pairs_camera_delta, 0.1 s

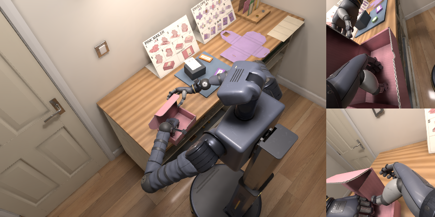R 68 -43 1530, -55 83 0, -76 -50 42, 69, tips 15 6 124, 21 90 125, 4 90 125, -13 91 122, -28 93 108. L 78 138 1543, 10 56 82, -30 80 -51, 42, tips 15 -18 124, 21 -76 125, 4 -76 125, -13 -77 122, -27 -79 109. Base. Camera 2184, -11 -57 -82

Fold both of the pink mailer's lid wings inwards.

R: position x=+21 y=+1 z=-6 rotation rx=+5.5 ry=-3.3 rz=+1.0 grip=-1 thumb thumb_x=+1 thumb_y=+1 thumb_z=+0 index index_x=+0 index_y=+0 index_z=+0 middle middle_x=+0 middle_y=+0 middle_z=+0 ring ring_x=+0 ring_y=+0 ring_z=+0 little little_x=+0 little_y=+0 little_z=+0 | L: position x=+2 y=+14 z=+10 rotation rx=-0.3 ry=+0.3 rz=-0.2 grip=+8 thumb thumb_x=+3 thumb_y=+8 thumb_z=+1 index index_x=+0 index_y=+0 index_z=+1 ring ring_x=+0 ring_y=+0 ring_z=+0 little little_x=+0 little_y=+0 little_z=+0 | base forward=+0 left=+0 turn_left=+0.0
